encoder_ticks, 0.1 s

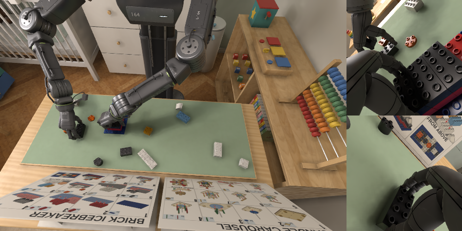R joints 35 59 -64 94 36 -39 43, 511 -300 29, 0 0 -100, 99 10 0, 57, tips 12 4 105, 20 74 105, 5 74 105, -8 33 50, -18 33 45. L joints 72 -2 -108 58 107 -34 -41, 481 -143 52, 2 1 -100, -2 100 1, 76, tips 12 5 104, 20 -83 105, 6 -84 106, -9 -34 55, -18 -33 48. Torso joints 741. Base. Camera 803 132 700, -51 0 -86, -5 100 3
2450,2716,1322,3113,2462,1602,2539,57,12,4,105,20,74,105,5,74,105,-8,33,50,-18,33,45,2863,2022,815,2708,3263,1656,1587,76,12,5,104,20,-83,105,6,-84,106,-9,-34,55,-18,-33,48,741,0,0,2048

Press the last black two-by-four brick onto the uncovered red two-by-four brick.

2448,2716,1322,3113,2461,1603,2540,43,15,33,100,19,59,104,5,59,102,-8,34,48,-18,34,44,2863,2022,815,2708,3263,1656,1587,77,12,5,104,20,-84,105,6,-85,105,-9,-34,55,-18,-33,49,741,0,0,2048
